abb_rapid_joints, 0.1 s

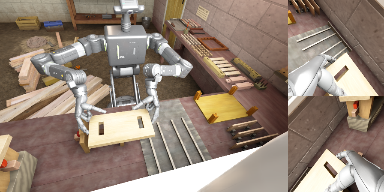R joints 89 59 -74 105 64 -65 137, 604 -237 223, 50 70 -51, 46 -72 -52, 96, tips 16 -12 123, 24 107 124, 6 108 125, -10 40 67, -22 39 59. L joints 87 20 -67 91 53 -87 151, 612 -7 229, 42 -71 -57, -42 -71 57, 96, tips 15 12 123, 24 -107 124, 7 -108 124, -10 -40 66, -21 -40 59. Torso joints 245. Base. Camera 983 -146 792, -64 22 -73, 24 97 8
T_ROB_R: MoveAbsJ [89.4,58.8,-74.4,104.6,64.0,-65.3,137.3], vmax, fine, tool0;
T_ROB_R: g_MoveTo 96.0;
T_ROB_R: Set_thumb [15.6,-12.1,123.0];
T_ROB_R: Set_index [23.8,107.2,123.5];
T_ROB_R: Set_middle [6.3,107.9,124.6];
T_ROB_R: Set_ring [-10.3,40.3,66.5];
T_ROB_R: Set_little [-21.6,39.0,59.3];
T_ROB_L: MoveAbsJ [87.5,19.6,-67.2,90.7,53.0,-86.9,151.1], vmax, fine, tool0;
T_ROB_L: g_MoveTo 96.0;
T_ROB_L: Set_thumb [15.0,12.3,122.9];
T_ROB_L: Set_index [24.0,-107.0,123.7];
T_ROB_L: Set_middle [6.6,-108.1,124.5];
T_ROB_L: Set_ring [-9.7,-40.3,65.9];
T_ROB_L: Set_little [-20.9,-39.6,59.1];
Set_torso [244.6];
Set_base [0.0,0.0,0.0];

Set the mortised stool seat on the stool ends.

T_ROB_R: MoveAbsJ [87.7,66.4,-72.4,108.1,69.7,-61.1,131.2], vmax, fine, tool0;
T_ROB_R: g_MoveTo 89.9;
T_ROB_R: Set_index [23.2,91.4,127.4];
T_ROB_R: Set_middle [7.2,78.9,125.6];
T_ROB_R: Set_ring [-10.4,40.3,66.7];
T_ROB_R: Set_little [-21.4,39.0,59.3];
T_ROB_L: MoveAbsJ [87.7,13.6,-68.0,91.9,51.8,-87.1,156.0], vmax, fine, tool0;
T_ROB_L: g_MoveTo 90.1;
T_ROB_L: Set_thumb [14.9,12.5,123.3];
T_ROB_L: Set_index [24.0,-87.9,128.7];
T_ROB_L: Set_middle [6.6,-84.1,126.5];
T_ROB_L: Set_little [-21.5,-39.7,58.7];
